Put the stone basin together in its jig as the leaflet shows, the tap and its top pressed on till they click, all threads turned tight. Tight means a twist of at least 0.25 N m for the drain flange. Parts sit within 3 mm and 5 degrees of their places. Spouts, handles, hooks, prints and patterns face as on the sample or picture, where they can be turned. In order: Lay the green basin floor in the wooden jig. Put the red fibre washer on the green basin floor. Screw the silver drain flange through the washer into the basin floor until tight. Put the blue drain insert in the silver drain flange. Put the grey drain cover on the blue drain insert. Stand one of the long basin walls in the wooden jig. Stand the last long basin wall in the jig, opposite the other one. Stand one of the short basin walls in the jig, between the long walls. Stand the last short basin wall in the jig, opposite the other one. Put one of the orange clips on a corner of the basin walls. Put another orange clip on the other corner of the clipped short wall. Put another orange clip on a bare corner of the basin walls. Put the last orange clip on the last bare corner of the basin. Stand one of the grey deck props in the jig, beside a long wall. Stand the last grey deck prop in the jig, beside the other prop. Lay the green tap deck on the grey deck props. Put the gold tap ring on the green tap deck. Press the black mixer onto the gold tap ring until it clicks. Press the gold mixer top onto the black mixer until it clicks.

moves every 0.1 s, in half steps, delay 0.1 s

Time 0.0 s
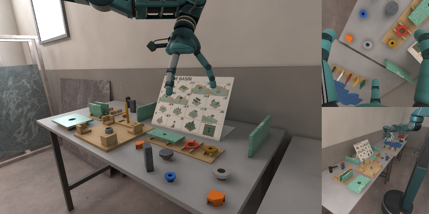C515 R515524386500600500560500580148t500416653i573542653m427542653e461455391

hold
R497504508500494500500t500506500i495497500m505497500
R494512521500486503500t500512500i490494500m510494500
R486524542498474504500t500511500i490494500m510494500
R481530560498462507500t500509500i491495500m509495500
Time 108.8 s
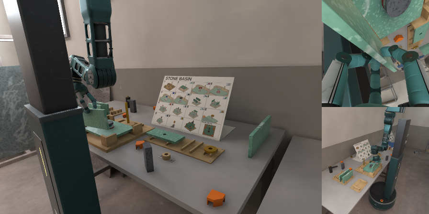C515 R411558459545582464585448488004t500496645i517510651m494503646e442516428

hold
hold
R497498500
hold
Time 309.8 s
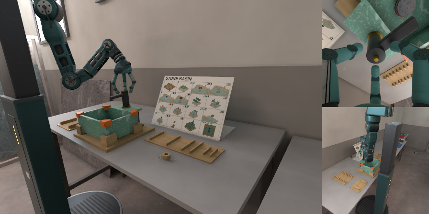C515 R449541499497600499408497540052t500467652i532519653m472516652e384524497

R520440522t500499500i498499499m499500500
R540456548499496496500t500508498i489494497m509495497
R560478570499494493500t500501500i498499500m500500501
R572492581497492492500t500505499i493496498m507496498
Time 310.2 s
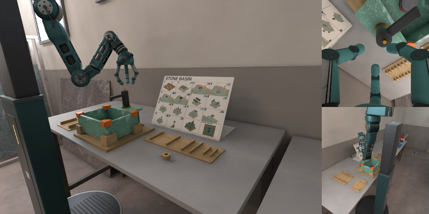C515 R457532507501600498407501537040t500472651i525514651m476514651e396521502

R573494583496492490500t500497501i502501501m496502501
R573496583497492489500i502501501m497502501
R573496583498492490500t500497501
R572496581498492490500m498501501
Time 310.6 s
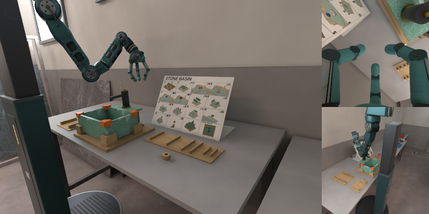C515 R473531525507600496405508532045t500469652i526515652m473515652e406516511

R572494581497492492500
R572496581497492492500
R573496583498492490500
R572496581498492490500
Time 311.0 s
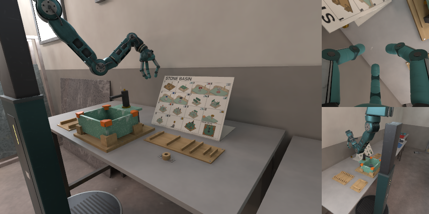C515 R488530542513599494404514526046t500469652i527515652m473516653e415509521

R567494577497492489500
R560496567497494492500
R550498557497494492500
R540498542
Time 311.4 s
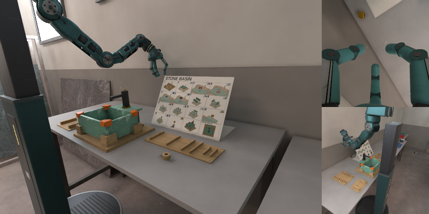C515 R500529555518598492404519521046t500469652i527515652m473516653e421501528

R529498531500496494500
R517498517
hold
hold
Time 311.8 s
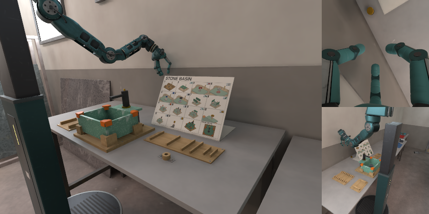C515 R505529561521597492404522519046t500469652i527515652m473516653e424495532

hold
hold
hold
R500506500
R500516500e500514500
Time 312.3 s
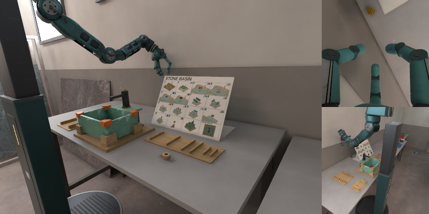C515 R505529561521597492404522519046t500469652i527515652m473516653e424496532

R499526499e500528500
R499536499e500538500
R500544500e500540500
R500548500e500542500
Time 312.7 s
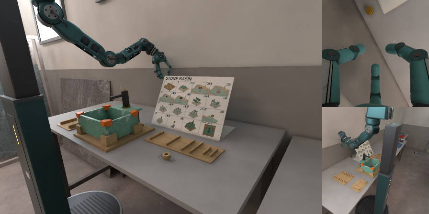C515 R505537561521597492404522519046t500469652i527515652m473516653e424503532

R500546500e500542500
R500542500e500542500
R500542500e501540501
R499538501e501540501
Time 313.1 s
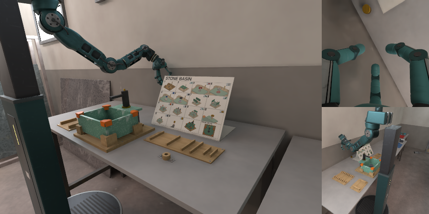C515 R505546561521597492404522519046t500469652i527515652m473516653e424512532

R499540501e501540501
R501540501e501540501
R500542500e501540501
R500538500e500540500
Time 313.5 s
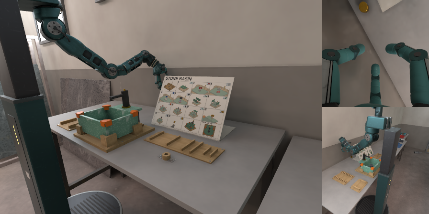C515 R505555561521597492404522519046t500469652i527515652m473516653e424520532

R500538500e500540500
R500538500e501540501
R500540500e501540501
R500540500e500540500
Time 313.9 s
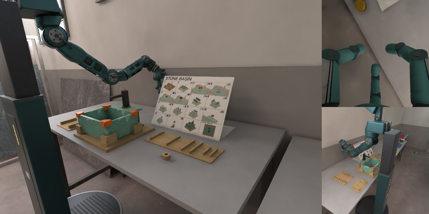C515 R505563561521597492404522519046t500469652i527515652m473516653e424529532

R500542500e500540500
R500540500e500540500
R500538500e501540501
R500538500e501540501
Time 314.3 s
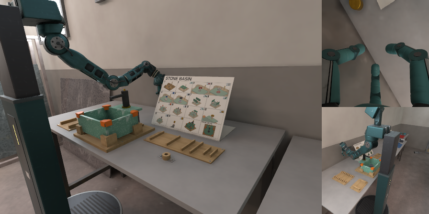C515 R505571561521597492404522519046t500469652i527515652m473516653e424537532

R500540500e500540500
R500538500e500540500
R500534500e501540501
R500524500e503534503
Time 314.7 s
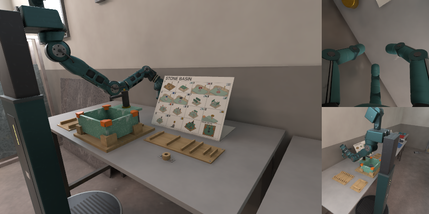C515 R505579561521597492404522519046t500469652i527515652m473516653e424546532

R500514500e501520501
hold
hold
hold
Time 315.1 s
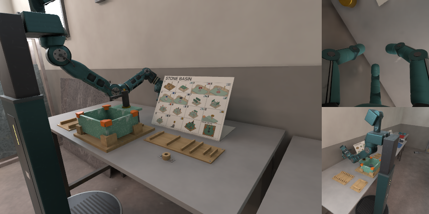C515 R505581561521597492404522519046t500469652i527515652m473516653e424548532

R499502499
hold
R507502493
R521504484
R535508473
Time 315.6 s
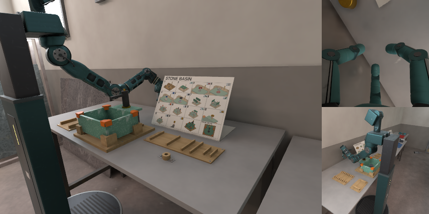C515 R507581559521597492404522519046t500469652i527515652m473516653e425548531

R545510466
R549512461
R551510463
R548510463
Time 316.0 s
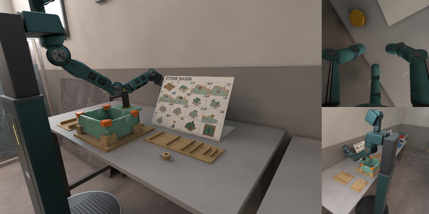C515 R516584552521598492404522519046t500469652i527515652m473516653e431544528

R546510464
R541510467
R535508470
R531506474
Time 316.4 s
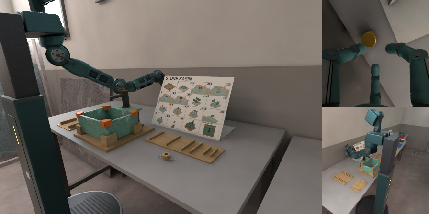C515 R525586545521597492404522519046t500469652i527515652m473516653e437539525

R525506477500502500500
R520502483
R508502491
hold
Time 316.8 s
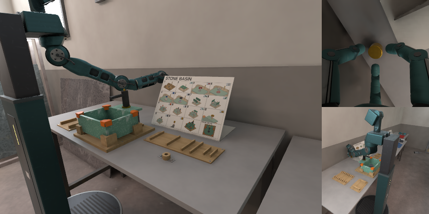C515 R529586541521598492404522520046t500469652i527515652m473516653e439535524

hold
hold
R500512500
R501522501499500499500
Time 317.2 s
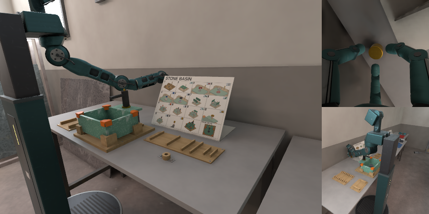C515 R529587541521597492405522520046t500469652i527515652m473516653e440535523

R501526501
R503522503
R501514501
R500506500
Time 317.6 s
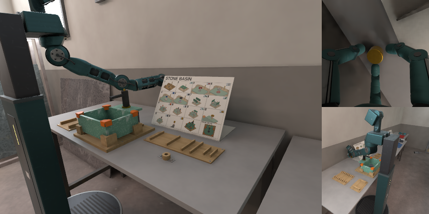C515 R530592541521597491405523520046t500469652i527515652m473516652e440534524

hold
hold
Rt500505500i496497500m505497500
Rt500511500i491495500m509495500
Rt500512500i490494500m510494500
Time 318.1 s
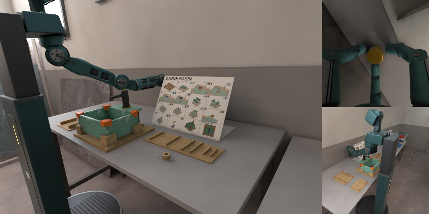C515 R530592542521597492405523520042t500471652i525515652m475514652e440534524

Rt500511500i490494500m510494500
Rt500508496i490494495m510494495
Rt500525484i469482476m532482476
Rt500540468i455474452m545474451
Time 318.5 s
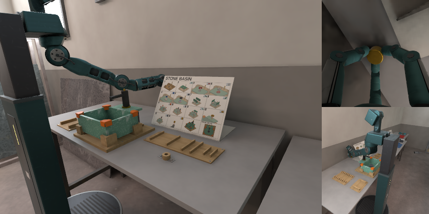C515 R529592541521597491405522520026t500479652i518511652m482511652e440534524

Rt500542465i454473447m547473446
Rt500542466i454474449m546474449
Ri455474450m545474450
hold
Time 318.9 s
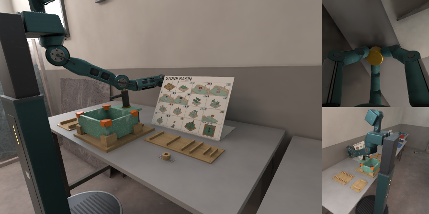C515 R529592541521597491405523520024t500479651i517510651m483510651e440534524

hold
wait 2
R500496500
hold
hold
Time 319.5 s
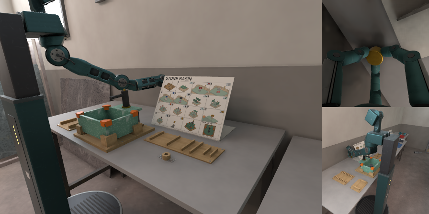C515 R530592541521597491405523520024t500479651i517510651m483510651e440534524

hold
R499486501
R494474506
R480472517
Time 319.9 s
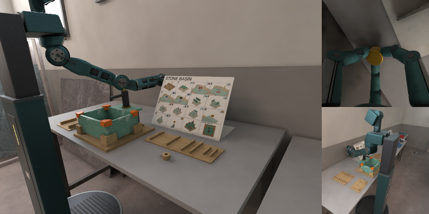C515 R530590542521597491405523520024t500479651i517510651m483510651e440534524

R466478529
R457482539
R451482542
R444480546
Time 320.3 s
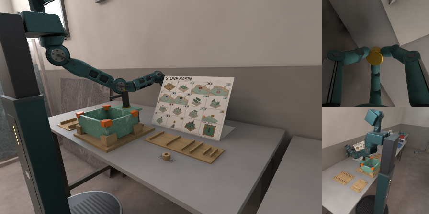C515 R521585549522597491405523520024t500479651i517510651m483510651e434541527

R440478547500500500500
R440478547
R442480544
R455484534
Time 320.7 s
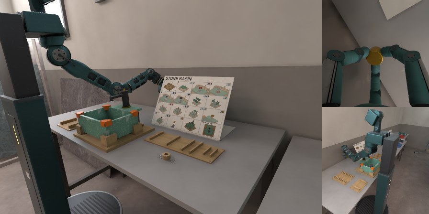C515 R510581558522597492405523520024t500479651i517510651m483510651e428545530

R468490524
R483492511t500541468i455473451m545473451
R494496503i456473451m545473451
Ri456473450m545473450
